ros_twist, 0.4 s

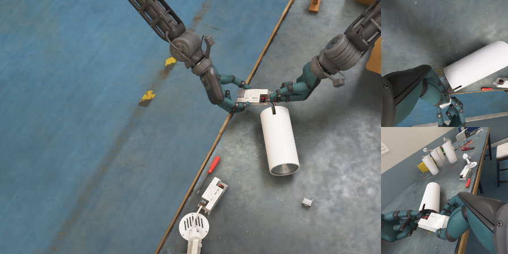R 474 204 61, -36 79 -49, 93 28 -24, 34, tips 17 21 124, 25 70 125, 7 70 125, -10 44 56. L 462 287 87, 58 -80 -17, 13 -11 98, 0, tips 14 -38 125, 17 -53 126, 7 -44 72, -10 -40 65. Base. Camera 1242 498 1352, -42 -27 -87, -42 90 -8

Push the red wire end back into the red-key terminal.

right_twist: {linear: {x: 0.000, y: 0.000, z: 0.000}, angular: {x: 0.00, y: 0.00, z: 0.00}}
right_gripper: {position: 0.019}
right_thumb: {thumb_x: 0.000, thumb_y: 0.000, thumb_z: 0.000}
right_index: {index_x: 0.000, index_y: 0.000, index_z: 0.000}
right_middle: {middle_x: 0.000, middle_y: 0.000, middle_z: 0.000}
right_ring: {ring_x: 0.000, ring_y: 0.000, ring_z: 0.000}
left_twist: {linear: {x: -0.012, y: 0.017, z: 0.006}, angular: {x: 0.00, y: 0.00, z: 0.00}}
left_gripper: {position: 0.008}
left_thumb: {thumb_x: 0.002, thumb_y: 0.003, thumb_z: 0.000}
left_index: {index_x: 0.000, index_y: -0.014, index_z: -0.009}
left_middle: {middle_x: 0.000, middle_y: 0.000, middle_z: 0.000}
left_ring: {ring_x: 0.000, ring_y: 0.000, ring_z: 0.000}
cmd_vel: {linear: {x: 0.000, y: 0.000}, angular: {z: 0.000}}
